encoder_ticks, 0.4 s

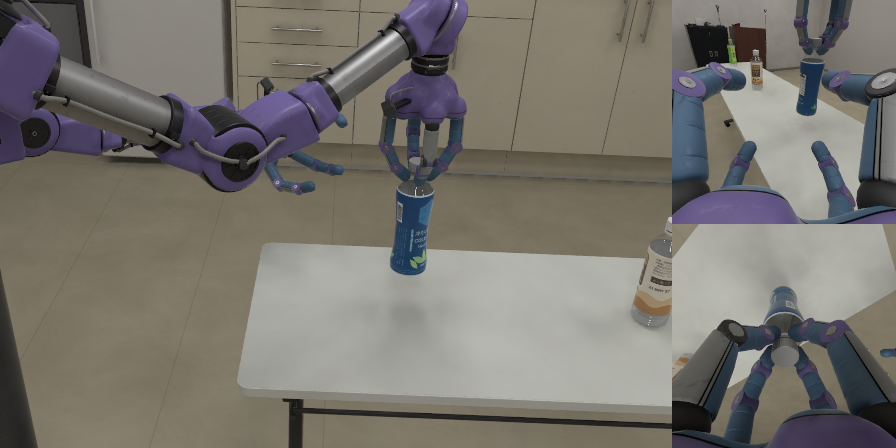R joints 51 0 64 67 -156 5, 721 -260 277, -2 -1 -100, 47 88 -1, 21, tips 0 -19 179, 21 0 179, 0 22 179, -20 0 179. L joints 22 -1 62 115 -80 64, 702 -4 211, 37 -93 1, -62 -24 74, 124, tips 0 72 179, 72 0 179, 0 -72 179, -72 0 179. Camera -117 -1163 883, 51 69 -51, 82 -58 4
2627,2048,2775,2806,273,2104,21,0,-19,179,21,0,179,0,22,179,-20,0,179,2301,2033,2749,3351,1133,2780,124,0,72,179,72,0,179,0,-72,179,-72,0,179

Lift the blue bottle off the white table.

2707,1957,2660,2698,332,2103,7,0,-6,171,0,0,167,0,1,167,0,0,168,2301,2033,2750,3351,1132,2781,124,0,71,179,72,0,179,0,-72,179,-72,0,179
